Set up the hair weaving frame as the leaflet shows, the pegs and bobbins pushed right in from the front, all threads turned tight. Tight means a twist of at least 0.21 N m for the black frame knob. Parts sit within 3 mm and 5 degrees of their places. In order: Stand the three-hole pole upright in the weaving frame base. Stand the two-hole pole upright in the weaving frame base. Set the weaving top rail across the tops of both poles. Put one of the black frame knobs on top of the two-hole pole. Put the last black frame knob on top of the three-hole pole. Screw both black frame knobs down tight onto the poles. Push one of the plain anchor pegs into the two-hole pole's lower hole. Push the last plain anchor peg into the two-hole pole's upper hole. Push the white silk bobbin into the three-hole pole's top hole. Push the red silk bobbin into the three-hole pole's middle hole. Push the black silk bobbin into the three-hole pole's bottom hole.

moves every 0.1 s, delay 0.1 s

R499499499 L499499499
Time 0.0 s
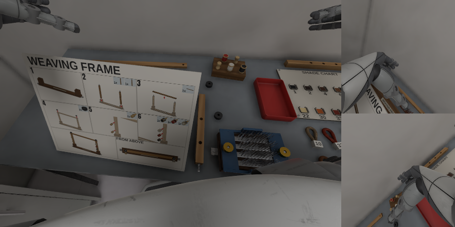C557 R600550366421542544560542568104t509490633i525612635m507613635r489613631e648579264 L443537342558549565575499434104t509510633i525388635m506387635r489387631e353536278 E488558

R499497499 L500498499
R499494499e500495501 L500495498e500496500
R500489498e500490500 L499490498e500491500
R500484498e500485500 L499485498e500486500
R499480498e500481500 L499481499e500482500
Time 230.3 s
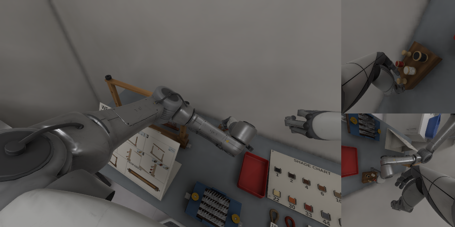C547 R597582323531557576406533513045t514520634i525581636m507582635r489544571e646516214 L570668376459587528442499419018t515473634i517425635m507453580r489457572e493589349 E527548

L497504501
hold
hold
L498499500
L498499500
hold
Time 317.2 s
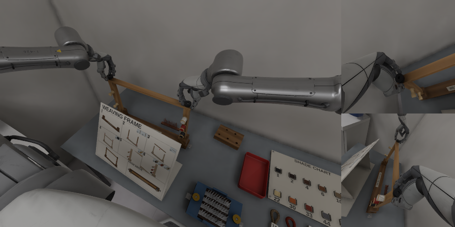C547 R519606367500600500432500574027t515529634i527568635m508575636r489545562e609543298 L426605417500600500471500404028t515470633i525424636m505428634r489455562e369537320 E527548

R500499499500499500500i498508500m499503500r500499505 Li501499500m501494501r500501505
Ri499501500m500499500r500500504 Lm500500501r500501504
Rt500499500
Ri500498500m500499500r500500501 Li500501500
hold
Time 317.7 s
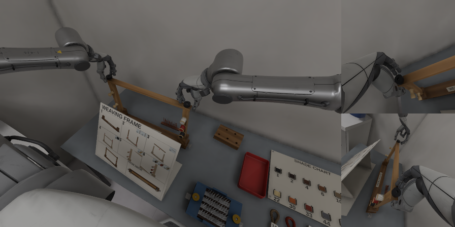C547 R519606367500600500431500572045t514521634i525582635m507582635r489544571e609543298 L426606417500600500473500404045t514480634i526418635m506418635r489457571e369537320 E527548

R501498498 L500497498
R501493498 L500492498
R500486498 L500486498
R500477498 L500478497
R501471497502500500500 L500472497501500500500
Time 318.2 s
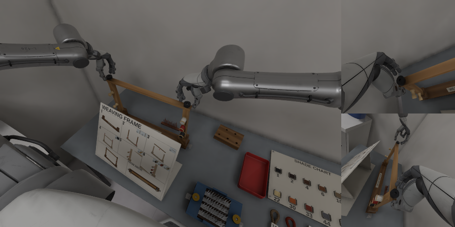C547 R519602367500600500431500572045t514521634i525581635m507581635r489543571e609541297 L426602417500600500473500404045t514480634i526419635m506419635r489457571e369535320 E527548

R500470494510500503500 L499474496503499501500
R499472491519500505500 L499477496506499502500e517447496
R499479488524500507500 L499478494509499503500e523439493
R498485487527499508500 L499476492512500504500
R497488487529499509500 L498480490514500505500
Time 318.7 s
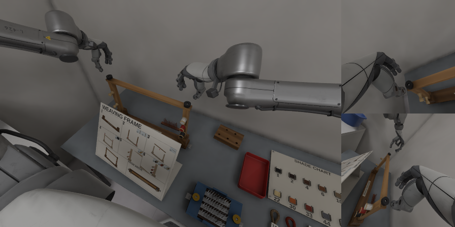C547 R518588365493595529432474568045t514521634i525581635m507581635r489543571e616543292 L426589417496599511474509404045t514480634i526419635m506419635r489457571e377509317 E527548

R496488488529500509500 L496481491516499505500
R495489488528500508500 L496479493520498507500
R496490489527500508500 L498476494523497509500
R498492491523500507500 L499481494524498508500
R500494493517500505500 L498489494524500506500
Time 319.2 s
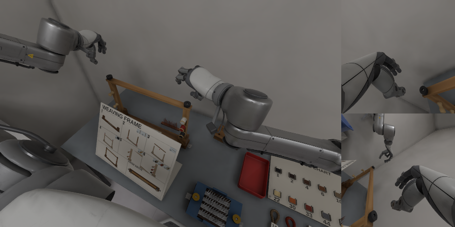C547 R515581361482571568437438547045t514521634i525581635m507581635r489543571e620580281 L424578415485590541473536411045t514480634i526419635m506419635r489457571e376502308 E527548

R499497496510500503500 L495502494525503504500
L491511493524504502500
L488513493520504502500
L488509494515503503500
L494504496508502502500
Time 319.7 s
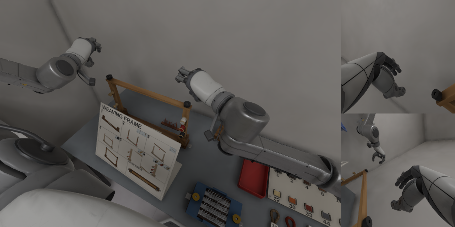C547 R514578361479558579440428536045t514521634i525581635m507581635r489543571e617593276 L420577413482563575467568435045t514480634i526419635m506419635r489457571e372508309 E527548

L499500497
hold
hold
hold
hold
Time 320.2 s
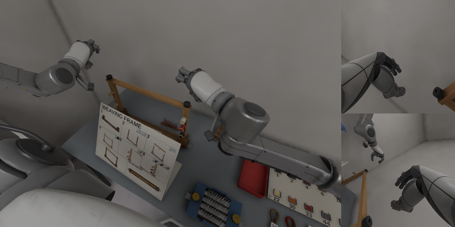C547 R515579361479558579440428536045t514521634i525581635m507581635r489543571e617593276 L418578413483558580465572440045t514480634i526419635m506419635r489457571e372510310 E527548

L500500499
R501499498
L501499499
hold
hold
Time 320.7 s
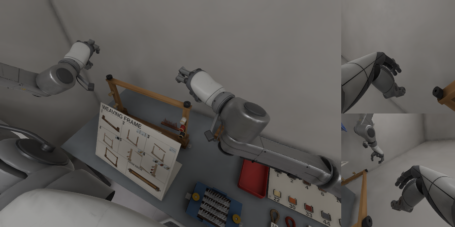C547 R515579361479558579440428536045t514521634i525581635m507581635r489543571e617593276 L418579413483558580465572440045t514480634i526419635m506419635r489457571e372510310 E527548

hold
hold
hold
hold
hold
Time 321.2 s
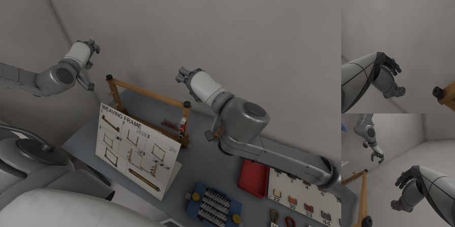C547 R515579361479558579440428536045t514521634i525581635m507581635r489543571e617593276 L418579413483558580465572440045t514480634i526419635m506419635r489457571e372510310 E527548

done
